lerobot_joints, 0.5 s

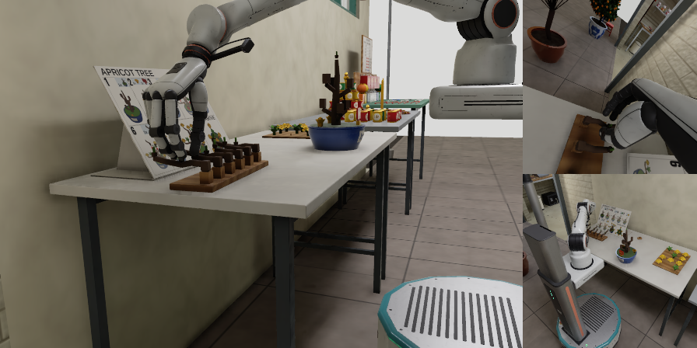R joints -38 69 44 22 52 -74, 638 589 825, -5 0 -100, 21 98 -1, 27, tips 22 42 177, 33 90 178, 9 90 178, -14 57 94, -31 56 84. Torso joints 529. Base. Camera 128 1374 945, 39 -90 -19, -92 -39 -2
{"j1.pos": -37.9, "j2.pos": 68.7, "j3.pos": 44.1, "j4.pos": 21.7, "j5.pos": 52.2, "j6.pos": -73.7, "grip.pos": 20, "thumb_x.pos": 21.7, "thumb_y.pos": 42.1, "thumb_z.pos": 176.7, "index_x.pos": 33.3, "index_y.pos": 90.1, "index_z.pos": 178.3, "middle_x.pos": 8.9, "middle_y.pos": 90.0, "middle_z.pos": 178.3, "ring_x.pos": -14.0, "ring_y.pos": 57.0, "ring_z.pos": 94.1, "little_x.pos": -30.6, "little_y.pos": 55.8, "little_z.pos": 84.5, "t1.pos": 528.8, "forward.pos": 0.0, "left.pos": 0.0, "turn_left.pos": 0.0}

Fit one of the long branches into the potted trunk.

{"j1.pos": -37.9, "j2.pos": 71.6, "j3.pos": 42.2, "j4.pos": 22.7, "j5.pos": 51.4, "j6.pos": -73.9, "grip.pos": 6, "thumb_x.pos": 20.9, "thumb_y.pos": 49.8, "thumb_z.pos": 176.7, "index_x.pos": 33.4, "index_y.pos": 78.5, "index_z.pos": 178.5, "middle_x.pos": 8.9, "middle_y.pos": 78.3, "middle_z.pos": 178.4, "ring_x.pos": -14.0, "ring_y.pos": 57.0, "ring_z.pos": 94.3, "little_x.pos": -30.4, "little_y.pos": 55.8, "little_z.pos": 84.5, "t1.pos": 528.9, "forward.pos": 0.0, "left.pos": 0.0, "turn_left.pos": 0.0}
